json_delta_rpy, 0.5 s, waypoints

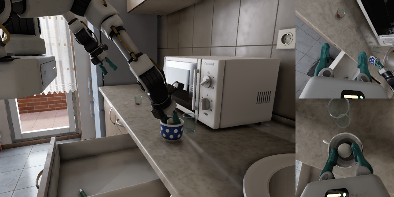R 534 -71 937, 50 28 -82, 48 -88 0, 33. L 383 329 1086, 57 0 -82, 45 -83 31, 72. Camera 245 -656 1178, 32 92 -24, 95 -33 -1

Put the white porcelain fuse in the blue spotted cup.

{"right": {"position": {"x": -0.6, "y": -0.1, "z": 0.1}, "rotation": {"roll": -0.1, "pitch": 0.0, "yaw": 0.0}, "grip": 0.67}, "left": {"position": {"x": 0.0, "y": 0.2, "z": -0.1}, "rotation": {"roll": 0.0, "pitch": -0.1, "yaw": 0.0}}}
